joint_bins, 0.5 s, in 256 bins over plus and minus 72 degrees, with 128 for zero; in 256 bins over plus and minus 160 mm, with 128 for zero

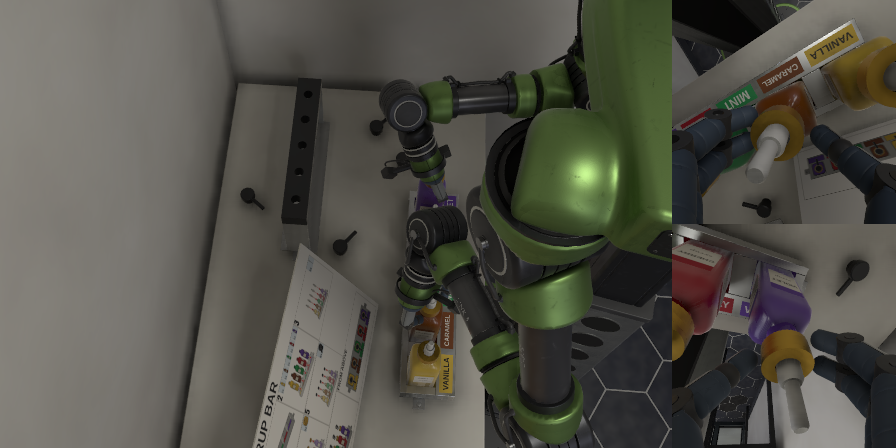R joints -25 -22 118 34 -113 94, 216 -119 193, -16 -25 -96, 59 -80 11, 41, tips 0 -30 145, 12 29 146, -12 29 147. L joints -51 -34 126 -25 -112 -71, 164 140 189, -21 -8 -98, 38 91 -15, 41, tips 0 30 145, 12 -29 146, -12 -29 146. Torso joints 837. Base. Camera 176 617 1548, 13 -39 -91, -96 -29 -1

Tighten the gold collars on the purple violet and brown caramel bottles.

128 128 128 128 128 129 67 128 131 129 128 124 128 128 124 128 128 128 128 128 128 129 71 128 125 128 128 128 128 128 132 128 128 128 128 128
